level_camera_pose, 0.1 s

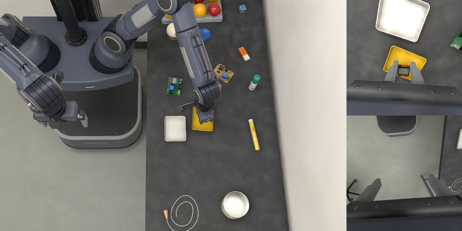R -293 1105 387, 0 100 0, 100 0 1, 110. L 141 1351 506, 0 100 0, -24 0 97, 27. Camera 2182, 3 94 35, 100 -3 0
R427776347500600500600500501110 L535838376500600500476500597027

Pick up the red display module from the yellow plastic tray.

L535832376497600501494498600012
